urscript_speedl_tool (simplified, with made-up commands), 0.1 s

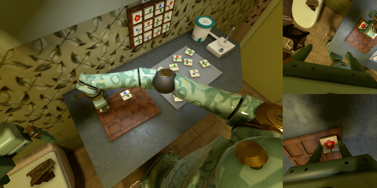R -205 643 289, 0 100 1, -51 -1 86, 51. L -277 362 24, 0 100 0, 67 0 74, 110. Base. Camera 682, -1 88 48, 100 1 0

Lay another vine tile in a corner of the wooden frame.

right: speedl(in_tool([-0.001, 0.000, 0.020, 0.00, 0.00, 0.00]), a=5)
right: rq_move(144)
left: speedl(in_tool([0.000, 0.000, 0.000, 0.00, 0.00, 0.00]), a=5)
left: rq_move(0)
set_base([0.000, 0.000, 0.00])
